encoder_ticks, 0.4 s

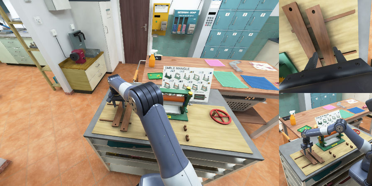R joints -39 56 49 0 75 38, 525 384 75, 0 0 -100, -2 100 0, 54. Torso joints 488. Base. Camera 25 166 662, 75 10 -66, 14 -99 0
1599,2681,2607,2049,2901,2482,54,488,0,0,2048

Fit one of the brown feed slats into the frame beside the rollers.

1598,2708,2632,2046,2846,2484,54,488,0,0,2048
